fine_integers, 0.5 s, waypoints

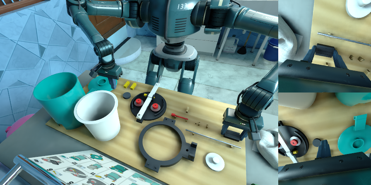R 445 -176 101, 0 0 -100, 2 -100 0, 0. L 463 383 22, 1 0 -100, -2 -100 0, 55. Base. Camera 874 213 583, -62 -36 -70, -42 90 -9
44510,-17634,10123,31367,369,-13,0,46274,38324,2211,31411,-244,166,5461,0,0,0

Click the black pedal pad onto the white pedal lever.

44856,-15051,9922,31403,-1825,-565,39,46070,37823,4411,31397,-241,167,4323,-9,6,0
